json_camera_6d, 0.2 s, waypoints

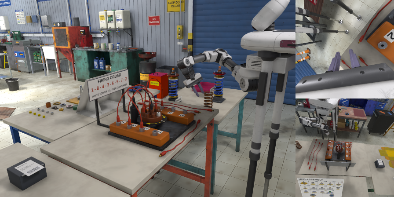R 338 -34 1555, 51 84 20, -84 53 -8, 28. Base. Camera 662, -4 -95 -31
{"arm": {"position": [0.338, -0.034, 1.555], "rotation": [0.174, 0.125, -0.977, -0.843, 0.531, -0.082], "gripper": 0.028}, "base": [0.000, 0.000, 0.000]}

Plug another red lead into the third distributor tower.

{"arm": {"position": [0.338, -0.034, 1.554], "rotation": [0.171, 0.136, -0.976, -0.843, 0.534, -0.074], "gripper": 0.028}, "base": [0.000, -0.007, 0.000]}
